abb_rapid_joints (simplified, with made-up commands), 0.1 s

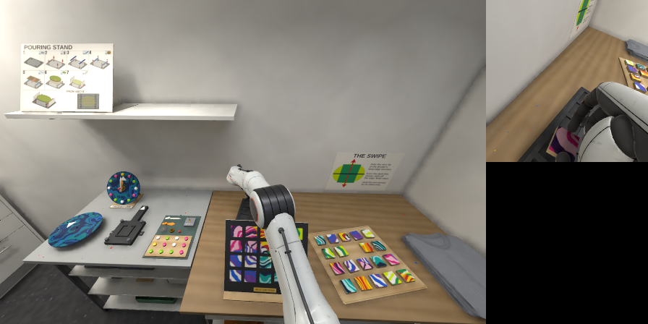R joints -18 51 67 -62 76 110, 806 95 71, 28 7 -96, 4 -100 -6, 23, tips 24 37 155, 24 97 157, 9 64 89, -14 61 80, -31 59 73. Torso joints 500. Base. Camera 33 160 792, 87 2 -50, 3 -100 0
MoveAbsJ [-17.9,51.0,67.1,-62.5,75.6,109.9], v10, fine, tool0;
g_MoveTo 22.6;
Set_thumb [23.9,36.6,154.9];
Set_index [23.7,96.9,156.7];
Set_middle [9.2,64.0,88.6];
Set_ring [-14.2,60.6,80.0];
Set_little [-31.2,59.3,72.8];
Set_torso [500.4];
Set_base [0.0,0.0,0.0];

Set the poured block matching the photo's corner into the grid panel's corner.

MoveAbsJ [-20.8,60.2,51.9,-64.0,88.7,109.4], v800, fine, tool0;
g_MoveTo 7.3;
Set_thumb [24.7,46.4,151.7];
Set_index [24.8,87.8,153.5];
Set_middle [9.2,64.0,88.5];
Set_ring [-14.8,60.5,80.2];
Set_little [-30.7,59.3,72.8];
Set_base [0.1,-0.2,0.0];
